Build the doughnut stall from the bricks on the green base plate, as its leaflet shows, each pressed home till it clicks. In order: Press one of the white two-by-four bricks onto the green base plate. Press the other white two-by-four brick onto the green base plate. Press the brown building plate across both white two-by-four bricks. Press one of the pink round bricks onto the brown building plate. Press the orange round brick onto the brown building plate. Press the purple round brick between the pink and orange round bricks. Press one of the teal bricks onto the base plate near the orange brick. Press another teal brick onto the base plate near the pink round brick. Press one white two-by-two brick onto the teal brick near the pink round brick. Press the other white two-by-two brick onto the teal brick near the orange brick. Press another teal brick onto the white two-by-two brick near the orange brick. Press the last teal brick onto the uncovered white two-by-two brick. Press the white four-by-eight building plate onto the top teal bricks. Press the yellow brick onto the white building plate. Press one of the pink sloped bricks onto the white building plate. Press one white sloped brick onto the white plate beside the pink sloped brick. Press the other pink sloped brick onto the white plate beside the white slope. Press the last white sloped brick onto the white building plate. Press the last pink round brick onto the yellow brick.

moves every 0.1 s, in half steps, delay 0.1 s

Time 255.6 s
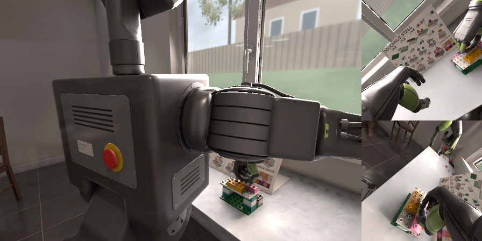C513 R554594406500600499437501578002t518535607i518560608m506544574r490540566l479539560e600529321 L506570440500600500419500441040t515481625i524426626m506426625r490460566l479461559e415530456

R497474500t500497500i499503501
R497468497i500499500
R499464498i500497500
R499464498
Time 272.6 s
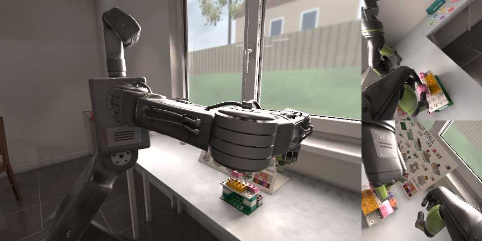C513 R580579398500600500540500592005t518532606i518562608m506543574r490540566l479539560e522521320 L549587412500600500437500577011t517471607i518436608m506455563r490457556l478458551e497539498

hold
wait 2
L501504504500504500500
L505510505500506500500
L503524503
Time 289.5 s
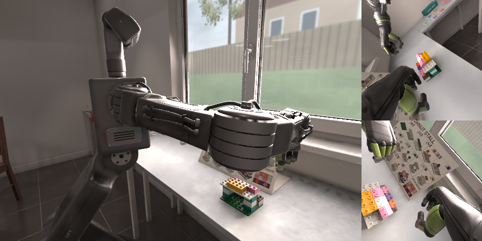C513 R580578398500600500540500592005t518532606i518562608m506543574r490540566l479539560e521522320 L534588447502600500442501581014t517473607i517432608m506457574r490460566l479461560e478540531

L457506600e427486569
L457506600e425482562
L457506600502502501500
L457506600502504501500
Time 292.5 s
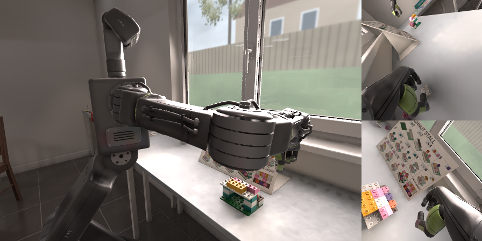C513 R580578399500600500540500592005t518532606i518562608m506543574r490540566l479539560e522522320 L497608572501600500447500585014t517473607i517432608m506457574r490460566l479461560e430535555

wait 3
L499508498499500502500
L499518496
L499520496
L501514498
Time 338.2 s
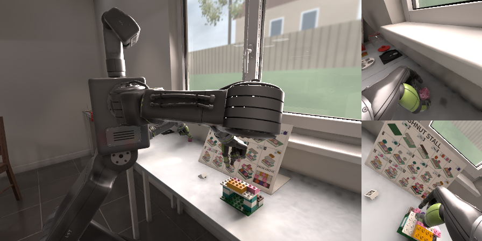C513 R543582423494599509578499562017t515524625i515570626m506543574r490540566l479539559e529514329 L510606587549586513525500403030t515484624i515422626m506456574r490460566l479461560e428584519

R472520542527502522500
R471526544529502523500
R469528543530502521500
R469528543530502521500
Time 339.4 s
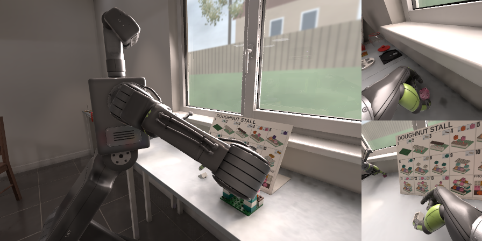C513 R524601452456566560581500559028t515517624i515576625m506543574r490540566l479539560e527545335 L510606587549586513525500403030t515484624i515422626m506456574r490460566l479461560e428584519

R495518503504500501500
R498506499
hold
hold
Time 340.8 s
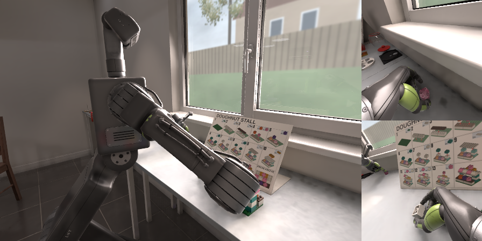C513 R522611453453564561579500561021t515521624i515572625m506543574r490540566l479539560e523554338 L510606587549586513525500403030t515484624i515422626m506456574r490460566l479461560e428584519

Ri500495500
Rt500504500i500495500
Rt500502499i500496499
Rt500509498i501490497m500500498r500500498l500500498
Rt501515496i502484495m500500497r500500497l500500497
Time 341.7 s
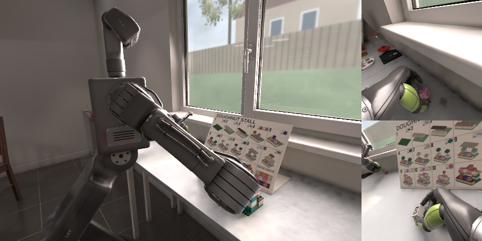C513 R522611453453564561579500561015t515525624i516567625m506543571r490540562l479539556e524553337 L510606587549586513525500403030t515484624i515422626m506456574r490460566l479461560e428584519

R501458502491490493500t502516496i502484495m500500497r500500497l500500498e543438516
R503464503485480487500
R502474501480476482500m500500497r500501497l500501498
R502484501481476480500
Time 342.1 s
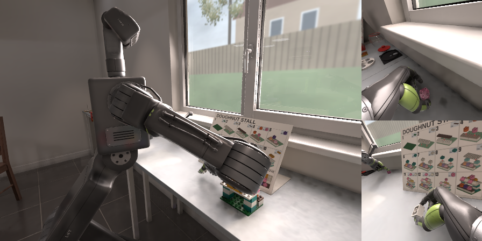C513 R523604453452571551573499568014t515526624i516567625m506544567r490540559l479540554e534538343 L510606587549586513525500403030t515484624i515422626m506456574r490460566l479461560e428583519

R502488501481476480500m500500497r500501498l500501498
R502490499481474478500
R502492499484474477500i501484495m500501498r499501498l500501499
R500494500484474477500
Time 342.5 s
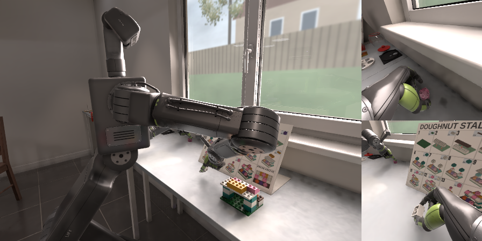C513 R524602452457585532559499581014t515526624i516567625m506544564r490541557l479541551e541523353 L510606587549586513525500403030t515484624i515422626m506456574r490460566l479461560e428584519

R500494500484476477500
R500494500486476475500
R500496500488474476500
R499496498489474474500
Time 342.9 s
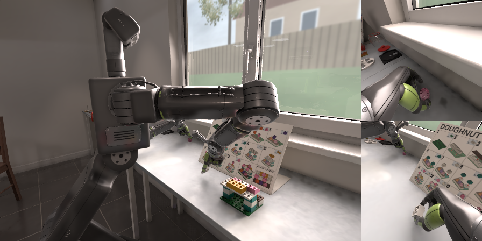C513 R524602452468593517545500589015t515526624i515567625m506544563r490542556l478541551e543514361 L510606587549586513525500403030t515484624i515422626m506456574r490460566l479461560e428584519

R499496498491476473500
R499496498491476473500m500501499r500501499
R499496498493474473500
R499494498493474473500
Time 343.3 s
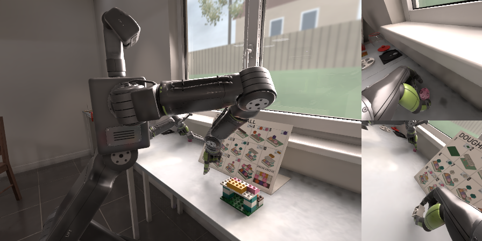C513 R525602451485599505528500596015t516526624i515567625m506545563r490542556l478542551e544506369 L510606587549586513525500403030t515484624i515422626m506456574r490460566l479461560e428584519

R497498495495476474500
R497498495497476472500e500500508
R497498495497476472500e502516492
R499498496499476473500e502526486
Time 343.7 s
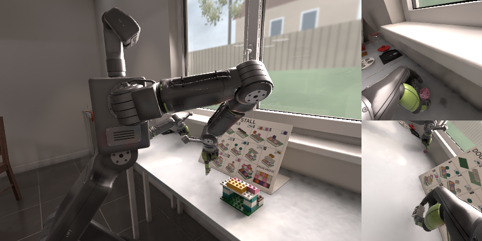C513 R526602451505600500509500600015t516526624i515567625m506545562r490543556l478542551e543503373 L510606587549586513525500403030t515484624i515422626m506456574r490460566l479461560e428584519

R498498493501474473500e502530480
R498498493502474471500e502530478
R500498494504476472500
R500500494504476472500e500530479
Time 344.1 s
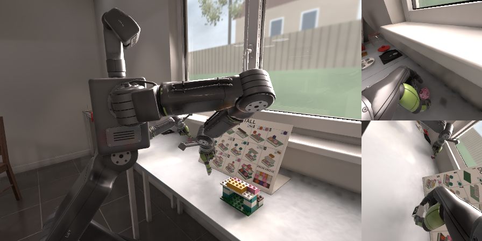C513 R526601450526597503489500599015t516526624i515567625m506545562r490543556l478542551e544509369 L510606587549586513525500403030t515484624i515422626m506456574r490460566l479461560e428584519

R498500491506474472500e498536470 Le502502501
R498500491508476473500e498530470
R500500492509476474500e495526474 Le502500499
R500502492509474474500e493532467
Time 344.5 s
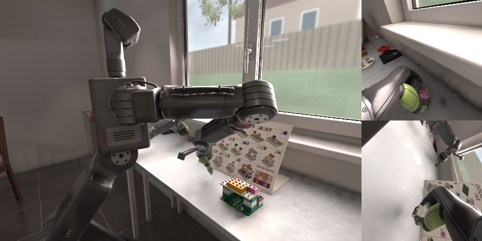C513 R527601449544589513471500596015t516526624i515567625m506545562r490543556l478542551e544515363 L510606587549586513525500403030t515484624i515422626m506456574r490460566l479461560e428584519

R500502492511474474500e488542453
R501504490511476476500e486540454
R501506490513476477500e485534458
R502510492515476477500
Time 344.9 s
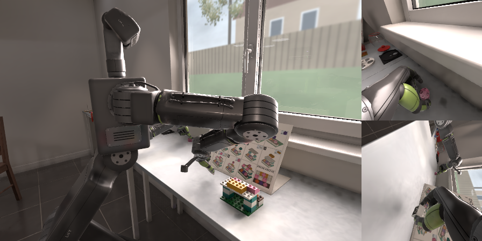C513 R528601448556578529454500589015t516526624i515567625m506545562r490543556l478542551e541523355 L510606587549586513525500403030t515484624i515422626m506456574r490460566l479461560e428584519

R500516492514478479500
R500518492511482482500t500516495
R502520494508488488500
R499522496506492493500
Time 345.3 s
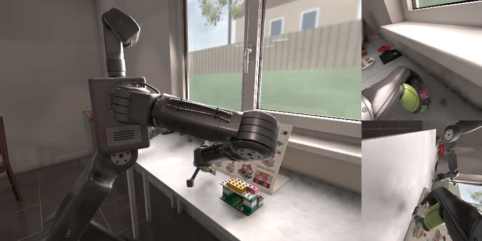C513 R529605448561564547439500579015t515526624i515567625m506545562r490543556l478542551e536533346 L510606587549586513525500403030t515484624i515422626m506456574r490460566l479461560e428584518

R499522498
R499520498
R499514498
R498510499
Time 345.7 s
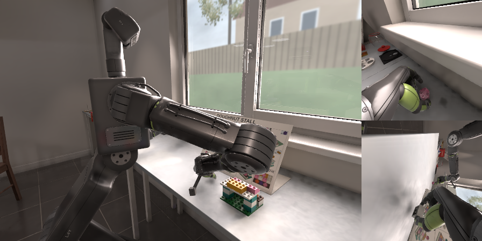C513 R529609447561562549437500578015t514526624i515567625m506545562r490543556l478542551e534538344 L510606587549586513525500403030t515484624i515422626m506456574r490460566l479461560e428584518

R498506499
R497504497
hold
hold
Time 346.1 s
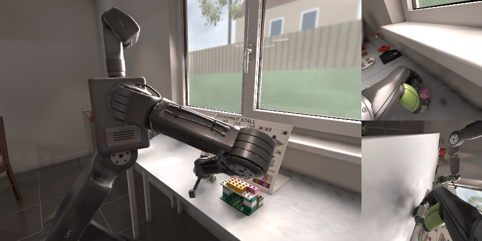C513 R529611447561561550437500578016t514525624i515566625m506545562r490543556l478542551e534539344 L510606587549586513525500403030t515484624i515422626m506456574r490460566l479461560e428584518

hold
R497500497t501509498i501492498
Rt501500500i500499500
R497500497t500498500i500502500
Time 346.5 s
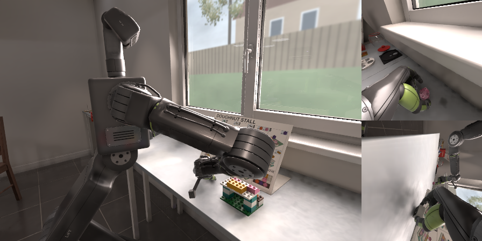C513 R528611447561561550437500578016t514525624i515567625m506545562r490543556l478542551e534539344 L510606587549586513525500403030t515484624i515422626m506456574r490460566l479461560e428584519

R497496497t500499500i500501500
R499492498t500498500i500502500
R500488500t500496500i500505500m500500501r500500501
R498482499t500494500i500507500m500499505r500497503l500499504
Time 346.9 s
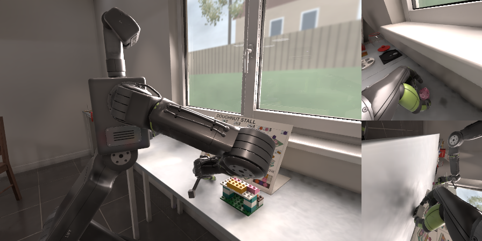C513 R528610447561562550437500578019t514523624i515569625m506545562r490543556l478542551e534539344 L510606587549586513525500403030t515484624i515422626m506456574r490460566l479461560e428584518

R497474503m500498507r500498506l500499503
R488468521497508503500t501497500m500498507r500499504l501498506
R476466543493518509500m500499507r500500506l501499504e537472577
R465460559490526514500m500500505l500500503
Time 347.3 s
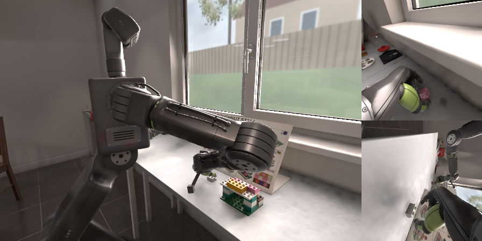C513 R526605450562564546441500580027t514517624i515576625m506543570r490540561l478540556e539533352 L510606587549586513525500403030t515484624i515422626m506456574r490460566l479461560e428584518

R461456564489530518500r500500504l500500502
R462450562488530520500
R465448557488528521500e515462604
R473444546489526524500l501500501e507454585
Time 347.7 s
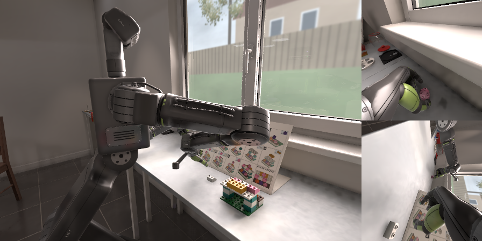C513 R519596463560575527459500591027t515517624i515576625m506543574r490540565l478540559e544527375 L510606587549586513525500403030t515484624i515422626m506456574r490460566l479461560e428584518

R479442538491524526500e504448561
R487442523491520531500
R496444507491514533500
R508460488490506535500
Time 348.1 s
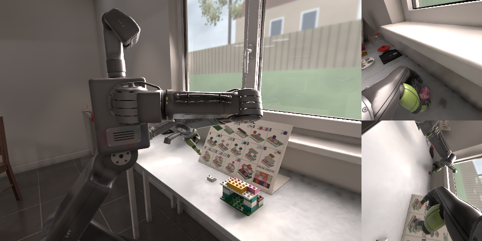C513 R515586469549586513473501596028t515517624i515576625m506543574r490540566l479540559e544519383 L510606587549586513525500403030t515484624i515422626m506456574r490460566l479461560e428584519

R518478474490496535500
R526504459491486533500
R532526453492480529500
R531540455493478525500
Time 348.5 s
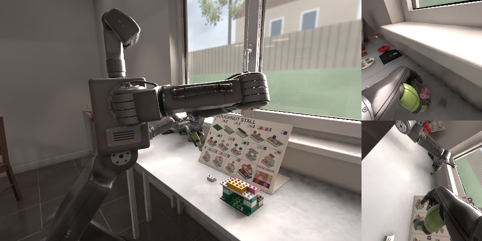C513 R517582464526596506470502596028t515517624i515576625m506543574r490540566l479540559e544508374 L510606587549586513525500403030t515484624i515422626m506456574r490460566l479461560e428584519

R528546458495478519500
R528552460494476515500e501540473
R529560456492472514500e501584461
R527564454492472514500e497590466
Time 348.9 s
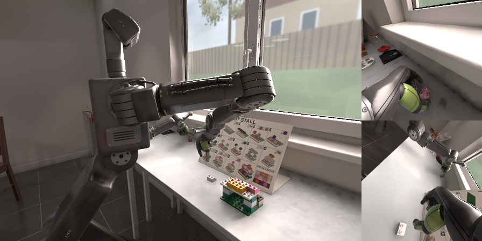C513 R524594455509600503453501588028t515517624i515576625m506543574r490540566l479540559e544514365 L510606587549586512525500403030t515484624i515422626m506456574r490460566l479461560e428584519

R522556458495474511500e495570482
R514542471496480507500e496544493
R507524483497488503500
R502510492499494502500
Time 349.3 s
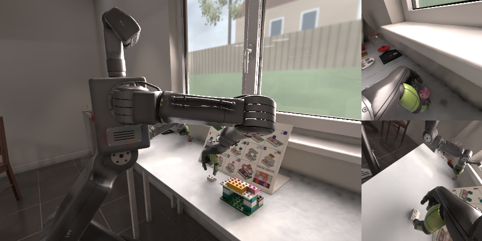C513 R528604447501600500439500580028t515517624i515576625m506543574r490540566l479540559e543524362 L511606587549586513525500403030t515484624i515422626m506456574r490460566l479461560e428584518

R501502496
hold
hold
R499498498
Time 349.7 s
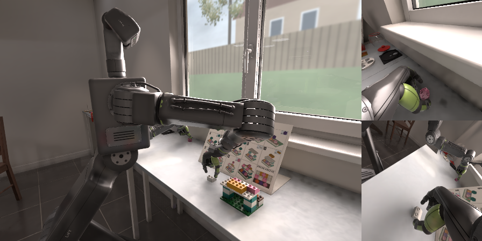C513 R529606447500600500437500578028t515517624i515576625m506543574r490540566l479540559e543525362 L510606587549586513525500403030t515484624i515422626m506456574r490460566l479461560e428584519

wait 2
R503504503500498500500
R506510508500496500500
R503520505
R500528500t500505500i500495500
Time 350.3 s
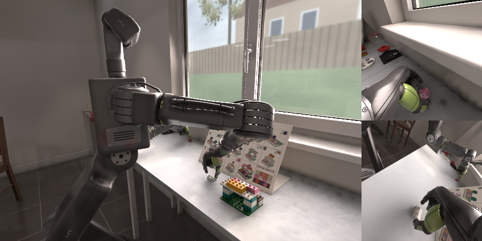C513 R530607448500600500436500577028t515517624i515576625m506543574r490540566l479540559e543528364 L510606587549586513525500403030t515484624i515422626m506456574r490460566l479461560e428584519

R499522498
R499510498
Rt500503500i500496500
R498500499t500503500i500496500
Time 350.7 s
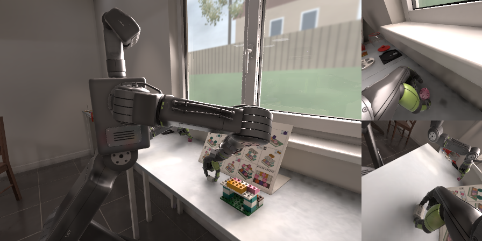C513 R530611448500600500436500577021t515521624i515572625m506543574r490540566l479540559e542530364 L510606587549586513525500403030t515484624i515422626m506456574r490460566l479461560e428584519

Ri500496500
Rt500503500i500495500
Rt500503500
Rt500501500i500497500
Rt500508499i501492498m500500498r500500498l500500499
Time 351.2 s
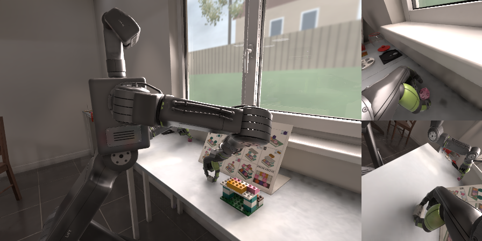C513 R530612448500600500436500577017t515524624i515568626m506543574r490540566l479540559e542530364 L510606587549586513525500403030t515484624i515422626m506456574r490460566l479461560e428584519

Rt501514497i502485496m500500497r500500497l500500497
R501496498t501516496i502484495m500500497
R499478498t502518496i503483495m500500497r500500497
R500458494i503483495m500500497r500500497l501501498e503472490
R509442475m500500497l501501498e500462471
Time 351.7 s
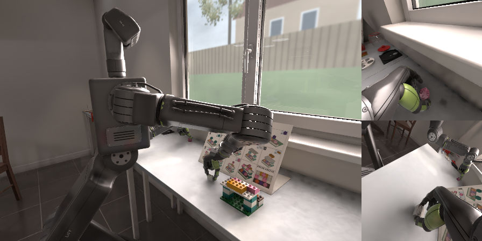C513 R530609448500600500436500577015t515525624i515566625m507544570r490540562l479540556e542529364 L510606587549586513525500403030t515484624i515422626m506456574r490460566l479461560e428584519

R520434452m500500497r500500497l501501498e494462448
R528436431500502500500t501517495m500500497l500500498e486468432
R533442420m500500497r500501497l500500498e479470426
R534448414500502500500
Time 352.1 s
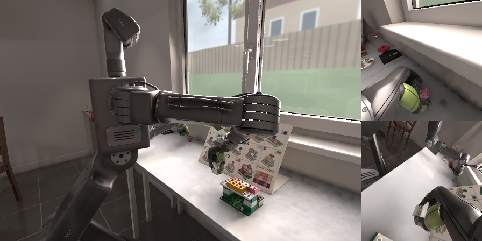C513 R536594434500600500437500577015t515525624i515566625m507544566r490540559l479541553e540519349 L510606587549586513525500403030t515484624i515422626m506456574r490460566l479461560e428584518

R534448414m500501498r500501498l500501498
R534450414498502501500
R535454418
R527478433m500501499r499501499e474490459 Le502502501
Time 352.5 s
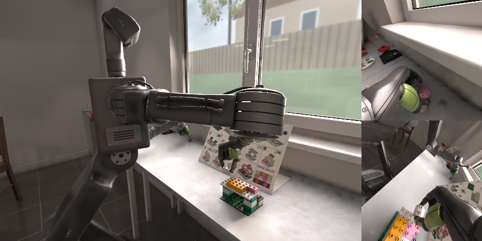C513 R544584416500600500438500578015t515525624i515566625m507545564r490541557l478541552e532516333 L510606587549586513525500403030t515484624i515422626m506456574r490460566l479461560e428584518

R520504452500502500500e484498475
R509514474
R502510492498500499500
hold
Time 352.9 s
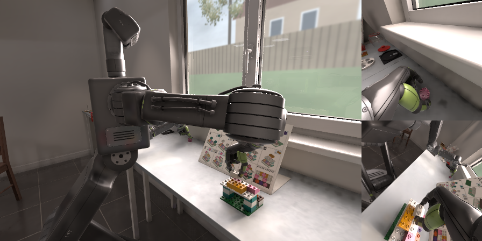C513 R546585409500600500438500579015t515525624i515566625m507545563r490542556l478542551e530516330 L511606587549586513525500403030t515484624i515422626m506456574r490460566l479461560e428584518

R498500501
R498500499
hold
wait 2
R497504497500502500500
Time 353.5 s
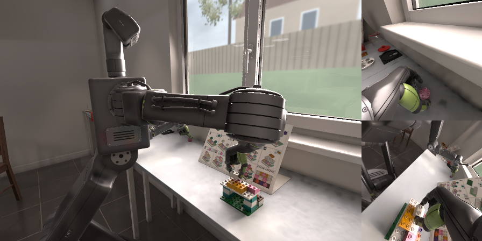C513 R546586409500600499438501579015t515525624i515566625m507545563r490542556l478542551e530516330 L510606587549586513525500403030t515484624i515422626m506456574r490460566l479461560e428584518

R495510496500504500500
R495510496
R496506499
R498504499
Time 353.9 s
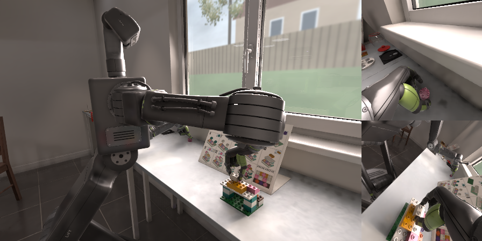C513 R546588409500600499440501580015t515525624i515566625m507545563r490542556l478542551e530517330 L510606587549586513525500403030t515484624i515422626m506456574r490460566l479461560e428584518

R500502500t502513497i502487497r500501499
Rt500504499i500496499r500501500
R498500499t500499500i500501500r500499500
Rt500497500i500503500r500499500
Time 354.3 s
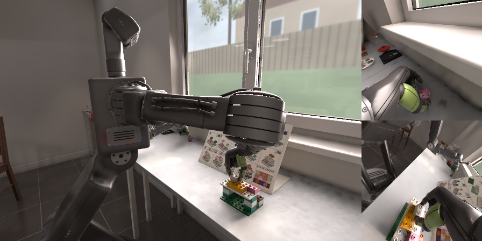C513 R546588409500600499440500580017t515524624i515568626m507545563r490542556l478542551e530517330 L510606587549586513525500403030t515484624i515422626m506456574r490460566l479461560e428584518

Rt500495500i500505500
Rt500493500i500508500m500499505r500500503l500499501
Rt500495500i500506500m500500506r500499504l501498506
Rt500498500i500503500m500500506r500499508
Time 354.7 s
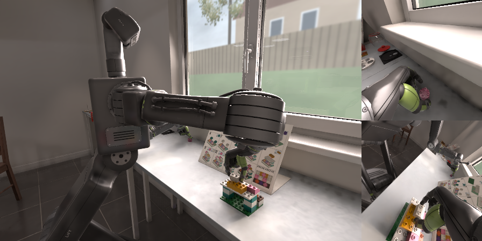C513 R546589409500600499440501580027t515518624i515575626m507545567r490541559l478540553e530517330 L511606587549586513525500403030t515484624i515422626m506456574r490460566l479461560e428584518

Rt500499500i500501500m500500506l500499503
Rm500499505l500500502
R498496499r500500502l500500502
R498492499m500499502
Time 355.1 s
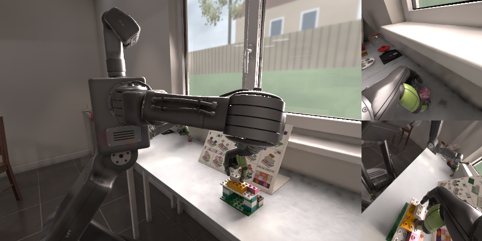C513 R546589409500600499440501580027t515517624i515576626m507544573r490540565l478539558e530517330 L510606587549586513525500403030t515484624i515422626m506456574r490460566l479461560e428584518

R498490499r500500501
Rl500500501
R498496499
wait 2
R498486499
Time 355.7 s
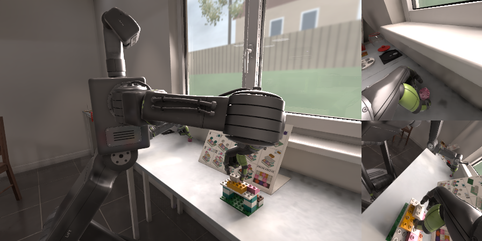C513 R546587409500600499440501580027t515517624i515576626m507543574r490540566l478539559e530517329 L510606587549586513525500403030t515484624i515422626m506456574r490460566l479461560e428584518

R498476499500502500500
R500478500500516500500
R500486500500530500500
R500492500498536499500
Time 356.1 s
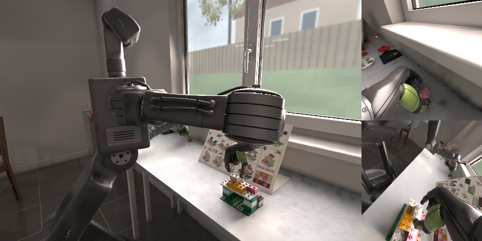C513 R546584409500600499443501582027t515517624i515576626m507543574r490540566l478539559e529516328 L511606587549586513525500403030t515484624i515422626m506456574r490460566l479461560e428584518

R498496499498536499500e484490483
R498496499498538499500
R500496500498538499500
R500498500498536499500
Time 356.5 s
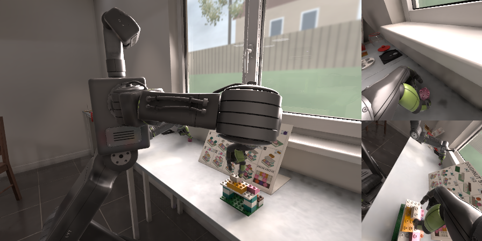C513 R546583409500600498468502595027t515517624i515576626m507543574r490540566l478539559e525514324 L510606587549586513525500403030t515484624i515422626m506456574r490460566l479461560e428584518

R500498500498536499500
R500498500498538499500
R498498499500538500500
R498498499500538500500
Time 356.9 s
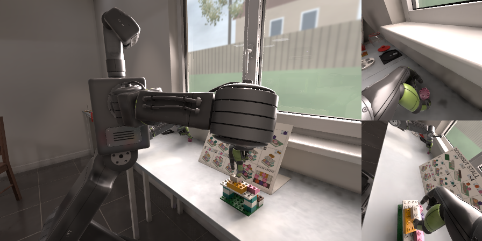C513 R547583409499600496496504600027t515517624i515576626m507543574r490540566l478539559e522513321 L510606587549586513525500403030t515484624i515422626m506456574r490460566l479461560e428584518

R500496500498536501500e496490499
R499496502498536501500
R499498502498538499500
R498498499498538499500
